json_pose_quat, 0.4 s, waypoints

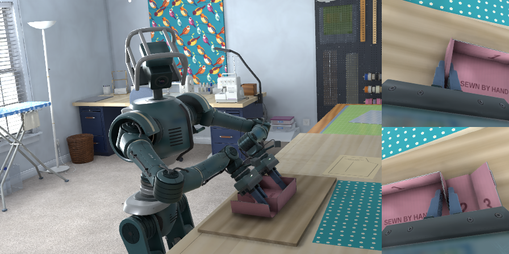R 488 -106 37, 64 0 -76, -2 -100 -1, 14. L 482 99 34, 65 -2 -76, -2 -100 1, 6. Base. Camera 993 -1512 639, -47 86 -21, 88 46 -8
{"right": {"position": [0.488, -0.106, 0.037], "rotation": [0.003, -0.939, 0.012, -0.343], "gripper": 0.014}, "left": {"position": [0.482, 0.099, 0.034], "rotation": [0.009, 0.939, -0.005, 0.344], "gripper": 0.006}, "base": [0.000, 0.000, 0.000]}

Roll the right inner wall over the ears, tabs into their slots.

{"right": {"position": [0.488, -0.108, 0.044], "rotation": [-0.004, -0.938, 0.010, -0.346], "gripper": 0.004}, "left": {"position": [0.484, 0.100, 0.027], "rotation": [0.010, 0.934, -0.002, 0.358], "gripper": 0.000}}
